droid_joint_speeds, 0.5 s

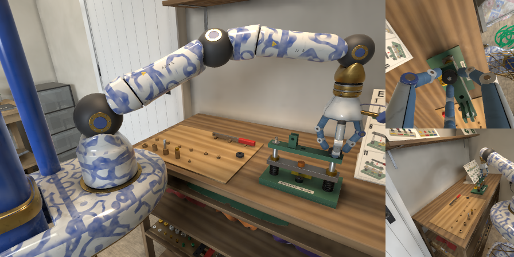R joints 17 63 -54 53 47 82 164, 542 -378 158, 0 0 -100, -75 66 0, 37, tips 0 -26 146, 23 13 146, -23 14 146. Torso joints 534. Base. Camera -104 -559 464, 59 72 -38, 76 -65 -6

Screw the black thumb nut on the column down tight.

[0.09, -0.12, 0.32, 0.03, -0.28, -0.11, -2.02, 0.73, 0.000, 0.000, 0.000, 0.001, 0.002, 0.000, 0.000, 0.000, 0.000, 0.000, 0.000, 0.000, 0.000]
